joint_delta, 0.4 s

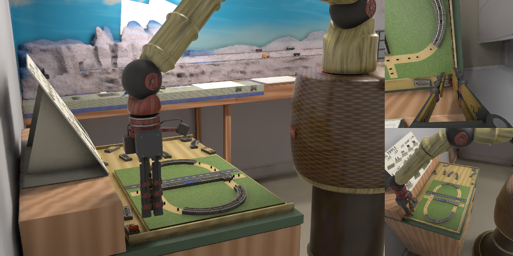R joints -35 56 24 53 0 48 21, 644 428 71, -1 -1 -100, -24 97 -1, 19. Torso joints 410. Base. Camera 595 1295 468, -5 -97 -25, -100 6 -3

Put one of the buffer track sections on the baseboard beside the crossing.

R506593449407499546424495 B500500500
